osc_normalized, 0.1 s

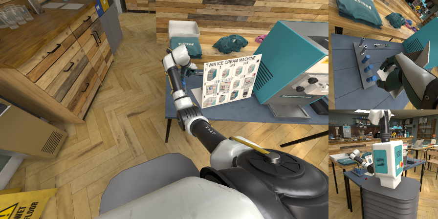R 610 -380 874, 0 0 -100, 39 -92 0, 32, tips 15 23 125, 23 70 126, 6 70 126, -10 40 66, -21 39 60. Base. Head -20 52. Camera 106 -29 1363, 51 -21 -84, -34 -94 3

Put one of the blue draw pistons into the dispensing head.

[-0.005, -0.001, -0.031, 0.000, 0.000, 0.000, 0.33, 0.000, 0.000, 0.000, 0.000, 0.000, 0.000, 0.000, 0.000, 0.000, 0.000, 0.000, 0.000, 0.000, 0.000, 0.000, 0.000, 0.000, 0.000, 0.000, 0.000]
